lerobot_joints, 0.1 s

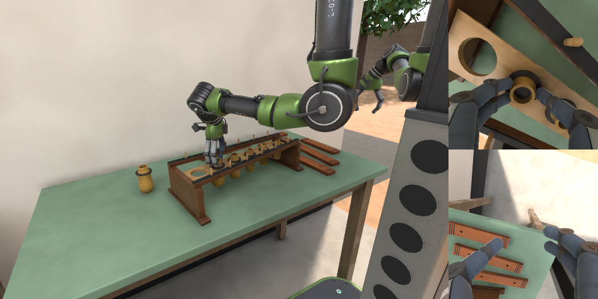R joints 46 -6 114 37 -90 118, 379 -438 208, 0 0 -100, -93 -38 0, 55, tips 0 -36 145, 12 35 147, -12 36 147. L joints 30 -12 106 38 -88 100, 388 322 128, -2 2 -100, 63 -78 -3, 30, tips 0 25 145, 12 -22 147, -12 -23 147. Torso joints 797. Base. Camera -305 623 475, 84 -40 -38, -45 -89 -4
{"right_j1.pos": 46.3, "right_j2.pos": -6.1, "right_j3.pos": 114.0, "right_j4.pos": 36.7, "right_j5.pos": -90.4, "right_j6.pos": 117.5, "right_grip.pos": 44, "right_thumb_x.pos": 0.0, "right_thumb_y.pos": -36.5, "right_thumb_z.pos": 145.3, "right_index_x.pos": 11.5, "right_index_y.pos": 35.4, "right_index_z.pos": 146.7, "right_middle_x.pos": -11.5, "right_middle_y.pos": 36.1, "right_middle_z.pos": 147.0, "left_j1.pos": 29.7, "left_j2.pos": -11.5, "left_j3.pos": 106.0, "left_j4.pos": 37.9, "left_j5.pos": -87.8, "left_j6.pos": 100.1, "left_grip.pos": 24, "left_thumb_x.pos": 0.0, "left_thumb_y.pos": 24.8, "left_thumb_z.pos": 144.9, "left_index_x.pos": 11.5, "left_index_y.pos": -22.5, "left_index_z.pos": 146.7, "left_middle_x.pos": -11.5, "left_middle_y.pos": -22.7, "left_middle_z.pos": 146.5, "t1.pos": 796.8, "forward.pos": 0.0, "left.pos": 0.0, "turn_left.pos": 0.0}

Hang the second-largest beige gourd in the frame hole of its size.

{"right_j1.pos": 46.3, "right_j2.pos": -6.1, "right_j3.pos": 114.0, "right_j4.pos": 36.7, "right_j5.pos": -90.4, "right_j6.pos": 117.5, "right_grip.pos": 44, "right_thumb_x.pos": 0.0, "right_thumb_y.pos": -36.7, "right_thumb_z.pos": 145.3, "right_index_x.pos": 11.5, "right_index_y.pos": 36.3, "right_index_z.pos": 146.6, "right_middle_x.pos": -11.5, "right_middle_y.pos": 36.4, "right_middle_z.pos": 147.1, "left_j1.pos": 30.7, "left_j2.pos": -10.1, "left_j3.pos": 111.5, "left_j4.pos": 38.0, "left_j5.pos": -92.9, "left_j6.pos": 104.7, "left_grip.pos": 35, "left_thumb_x.pos": 0.0, "left_thumb_y.pos": 31.3, "left_thumb_z.pos": 144.9, "left_index_x.pos": 11.5, "left_index_y.pos": -30.0, "left_index_z.pos": 146.7, "left_middle_x.pos": -11.5, "left_middle_y.pos": -29.2, "left_middle_z.pos": 146.5, "t1.pos": 796.8, "forward.pos": 0.0, "left.pos": 0.0, "turn_left.pos": 0.0}
